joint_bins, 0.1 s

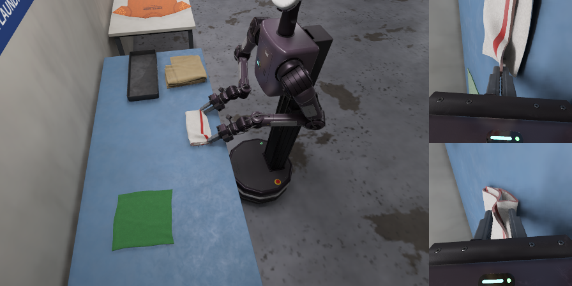R joints 6 37 -78 115 71 -42 -73, 413 -111 36, 85 -2 -53, -53 2 -85, 27. L joints -37 3 -22 117 22 -17 83, 423 124 33, 88 -3 -47, -47 1 -88, 3. Torso joints 756. Base. Camera 576 941 1105, -13 -59 -80, -98 21 0

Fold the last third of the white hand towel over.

128 128 128 129 128 127 127 63 128 128 128 128 128 128 128 0 128 128 128 128
